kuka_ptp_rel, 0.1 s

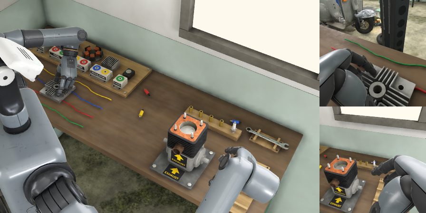R joints 22 72 6 109 112 -81 15, 514 -276 279, -27 49 -83, 88 48 0, 71, tips 16 -13 122, 29 105 124, 6 44 75, -13 40 66. L joints -9 85 -7 90 116 -104 -90, 280 525 26, -45 10 -89, 12 99 5, 44, tips 17 -5 124, 27 -88 125, 6 -43 75, -13 -40 67. Torso joints 607. Base. Camera 13 -780 1219, 35 60 -72, 87 -48 2

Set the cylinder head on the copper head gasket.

R: GRIP(70.7)
L: GRIP(40.7)
L: SET_thumb({thumb_x 0.1, thumb_y -2.9, thumb_z 0.0})
L: SET_index({index_x 0.0, index_y 2.9, index_z 0.0})
L: SET_ring({ring_x 0.2, ring_y -0.4, ring_z -1.8})
